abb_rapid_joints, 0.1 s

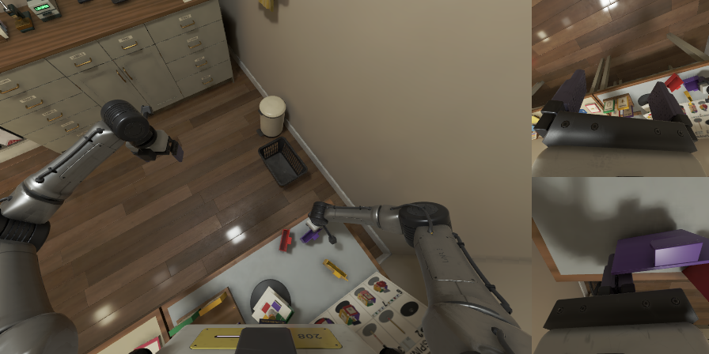R joints 46 33 -114 80 56 -53 -149, 317 -240 59, -16 -13 -98, -62 79 0, 2. L joints 52 55 -56 106 70 -97 43, 494 325 443, 0 0 -100, 0 -100 0, 94. Torso joints 672. Base. Camera 215 0 985, 35 0 -94, 0 -100 0
T_ROB_R: MoveAbsJ [45.8,32.5,-113.9,79.6,56.2,-53.2,-149.2], vmax, fine, tool0;
T_ROB_R: g_MoveTo 1.9;
T_ROB_L: MoveAbsJ [51.8,54.8,-55.8,105.6,70.2,-96.8,43.2], vmax, fine, tool0;
T_ROB_L: g_MoveTo 94.0;
Set_torso [672.0];
Set_base [0.0,0.0,0.0];

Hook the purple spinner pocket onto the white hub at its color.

T_ROB_R: MoveAbsJ [47.9,36.4,-113.2,89.1,54.4,-57.3,-142.5], vmax, fine, tool0;
T_ROB_R: g_MoveTo 0.0;
Set_base [-0.1,0.2,0.0];
